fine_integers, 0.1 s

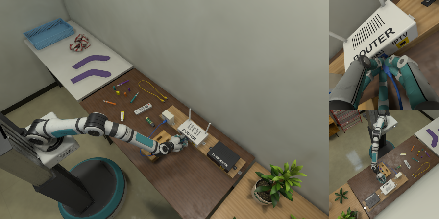R 702 -486 820, 82 -2 -57, -57 4 -82, 16, tips 0 -14 147, 14 -4 146, 12 12 147, -12 12 147, -13 -5 147. Base. Camera 195 -902 2049, 39 46 -80, 72 -70 -5
70222,-48640,81968,-15990,16854,-8545,1586,0,-1408,14661,1390,-404,14627,1192,1216,14747,-1165,1192,14717,-1342,-468,14654,0,0,0

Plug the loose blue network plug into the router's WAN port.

70590,-48660,82049,-15963,16824,-8581,2185,0,-1367,14607,1401,-399,14626,-2459,419,12599,2381,506,12677,-1352,-462,14652,8,1,1
